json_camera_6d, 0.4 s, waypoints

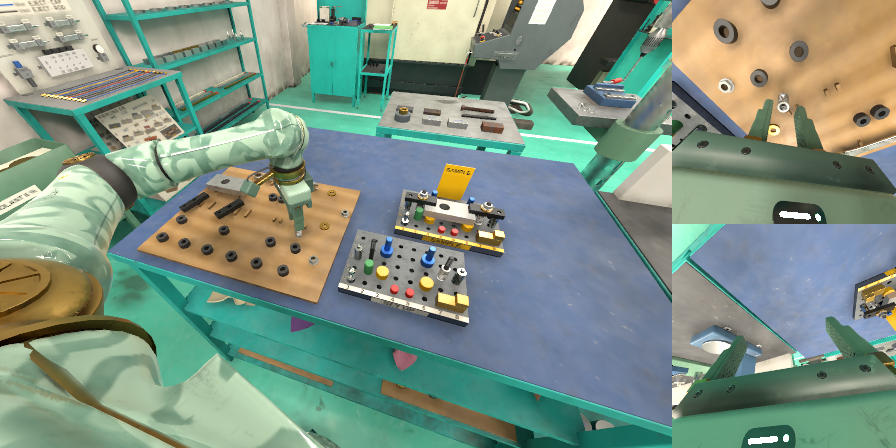R 497 94 280, 26 32 91, -84 -39 38, 110. L -94 -9 577, 0 71 71, -46 -63 63, 31. Base. Camera 1324, 0 -70 -71
{"right": {"position": [0.497, 0.094, 0.280], "rotation": [-0.474, 0.863, -0.174, -0.842, -0.387, 0.376], "gripper": 0.110}, "left": {"position": [-0.094, -0.009, 0.577], "rotation": [-0.886, 0.328, -0.328, -0.464, -0.626, 0.627], "gripper": 0.031}, "base": [0.000, 0.000, 0.000]}

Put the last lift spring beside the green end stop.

{"right": {"position": [0.497, 0.094, 0.280], "rotation": [-0.474, 0.863, -0.174, -0.842, -0.386, 0.376], "gripper": 0.110}, "left": {"position": [-0.093, 0.009, 0.593], "rotation": [-0.886, 0.327, -0.328, -0.463, -0.626, 0.627], "gripper": 0.031}, "base": [0.000, 0.000, 0.000]}
